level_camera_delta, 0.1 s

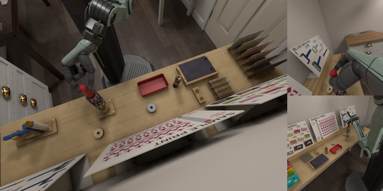R -237 465 215, 13 64 -75, -99 0 -17, 10, tips 21 36 149, 21 76 150, 8 55 76, -13 51 67. Base. Camera 740, -4 93 36, 100 4 0

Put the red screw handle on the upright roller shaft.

R501501499500515500490t502518495i502482494m500499501r500500500 B500500500
